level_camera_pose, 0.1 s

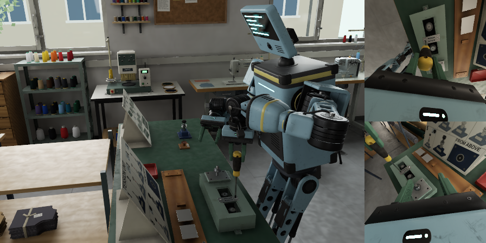R 108 550 1262, -29 54 -79, -94 -1 34, 64. L 198 528 1041, 2 100 1, -95 1 30, 33. Base. Camera 1619, -1 34 94, 100 2 0
R527637565471554421406499534064 L550632510502600501405501530033 B500500500

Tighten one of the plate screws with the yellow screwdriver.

L550632510501600502402501482020
